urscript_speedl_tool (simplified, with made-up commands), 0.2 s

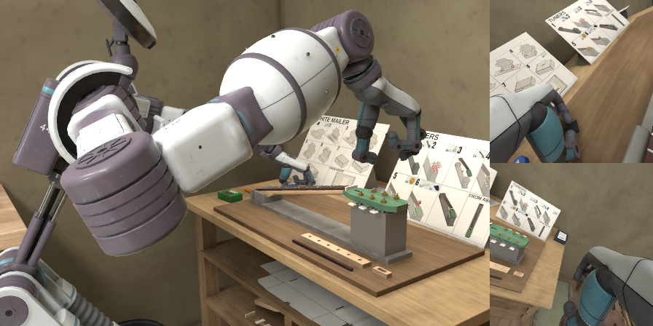R 258 221 907, -1 100 0, 95 0 32, 29, tips 24 24 134, 24 92 135, 9 54 93. L 184 547 1815, 11 99 1, -99 11 -3, 5, tips 24 -38 133, 27 -74 136, 9 -53 86. Base. Camera 566, -1 23 97, 100 4 0

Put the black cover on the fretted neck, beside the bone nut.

right: speedl(in_tool([0.000, 0.000, 0.000, 0.00, 0.00, 0.00]), a=5)
right: rq_move(193)
right: set_thumb([0.000, 0.000, 0.000])
right: set_index([0.000, 0.000, 0.000])
right: set_middle([0.000, 0.000, 0.000])
left: speedl(in_tool([0.005, -0.011, -0.103, 0.00, 0.01, 0.13]), a=5)
left: rq_move(255)
left: set_thumb([0.000, 0.000, 0.000])
left: set_index([0.000, 0.000, 0.000])
left: set_middle([0.000, 0.000, -0.014])
set_base([0.000, 0.000, 0.00])
